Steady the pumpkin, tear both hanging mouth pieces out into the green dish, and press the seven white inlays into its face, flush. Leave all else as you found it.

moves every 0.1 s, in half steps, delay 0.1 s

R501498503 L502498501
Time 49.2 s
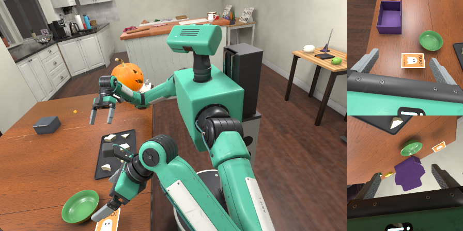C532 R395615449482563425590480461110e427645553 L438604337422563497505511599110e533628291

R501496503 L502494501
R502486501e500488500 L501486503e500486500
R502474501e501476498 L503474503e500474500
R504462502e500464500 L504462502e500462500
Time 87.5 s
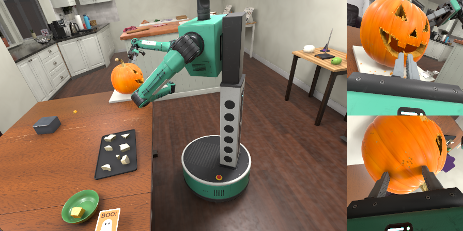C532 R393616671478564426568456442070e494593685 L431641629416485552554485583007e435623522

hold
L501498498499504497540
L499500502495512491540
L498502504490524483540
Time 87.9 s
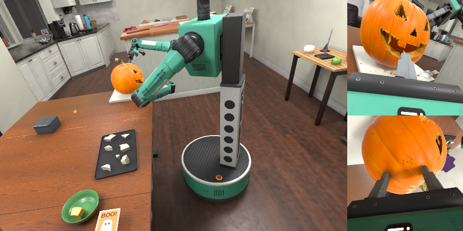C532 R393616671478564426568456442070e494593685 L431641629417487554555485582015e434622520

L499504506488536473540
L501506509484544465540
L502506510485546459525e447426445
L505504509485546454500
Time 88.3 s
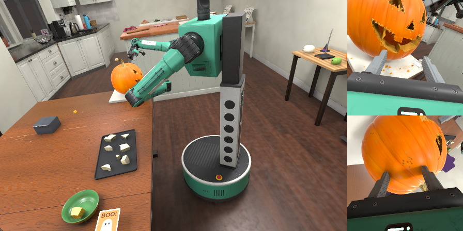C532 R393616671478564426568456442070e494593685 L431643631430505571569481570085e428615512

L509500508484546450500
L516494509486540446500
L521486511486530442500
L530476515485516437500
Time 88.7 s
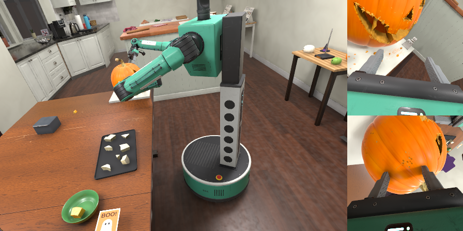C532 R393616671478564426568456441070e494593685 L433643633467537587577458548090e416594503

L539466521481496438500e466406549
L547462522475480446500e472406575
L550460521468466458500e485418600
L549460517460458472500e498428617
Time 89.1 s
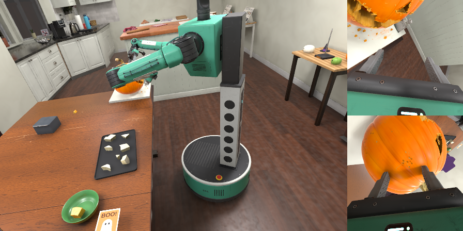C532 R393616671478564426568456441070e494593685 L440638637482557580555438556090e412580512

L548460514453454487500e512432635
L548462510450454496500
L549462508447454501500
L548462505447456506500
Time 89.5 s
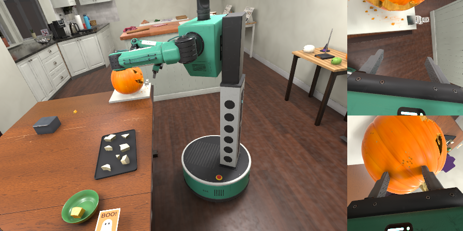C532 R393616671478564426568456442070e494593685 L449630640469581550525456586090e414566538

L544462504449460507500
L539466501456468507500
L529474499466478507500
L519482497478486506500
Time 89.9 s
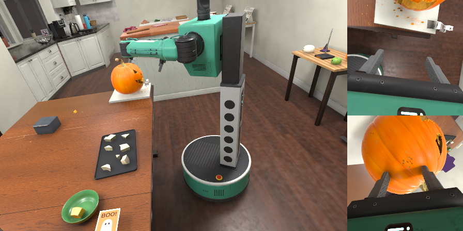C532 R393616671478564426568456442070e494593685 L459621641455589505497493600090e428556567

L508490497
L503496499497498501500
L501498498
hold
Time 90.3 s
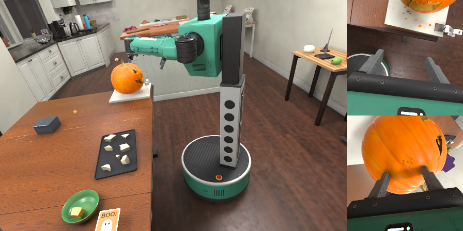C532 R393616671478564426568456442070e494593685 L460620642453588496493500600090e430556570

R504492502
R507478518
R516470533502506505500
R531480539504522517500
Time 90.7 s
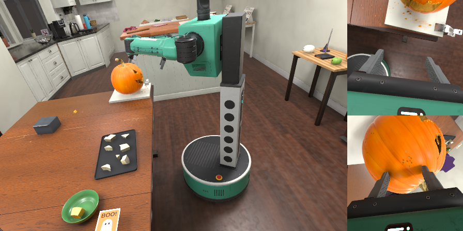C532 R394614673478564426568456442070e494592686 L460620642453588496493500600090e430556570

R545498537503538528500
R554510527504548536500
R557520520505550544500
R563526516508548547500e662598508
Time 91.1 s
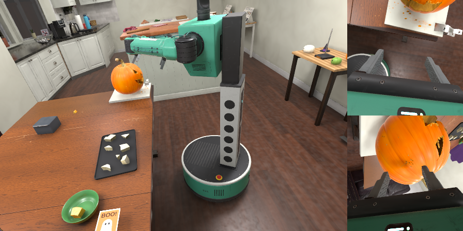C532 R402613681451560437559469425070e517605696 L460620642453588496493500600090e430556570

R570530519507548549500e665590490
R582536522508546551500e669582472
R595540523511540550500e669570457
R604546522513536547500
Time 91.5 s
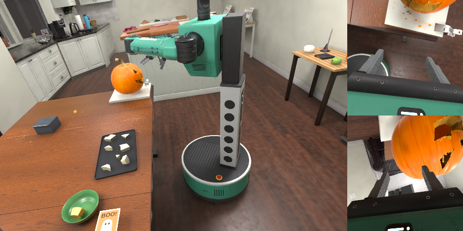C532 R419621686413536468533495406070e561627692 L460620642453588496493500600090e430556570

R604548522512532538500
R604556521512526529500
R605558519508522521500
R608562518505522513500
